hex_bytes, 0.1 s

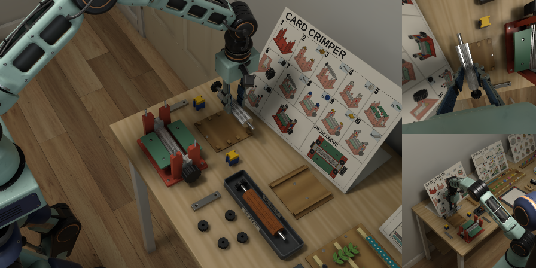R 95 1010 907, 1 100 1, -85 2 -53, 30. Base. Camera 1104, 0 78 62, 100 -1 0

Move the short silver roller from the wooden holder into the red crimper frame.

7FA85F715800800800FE1800800800
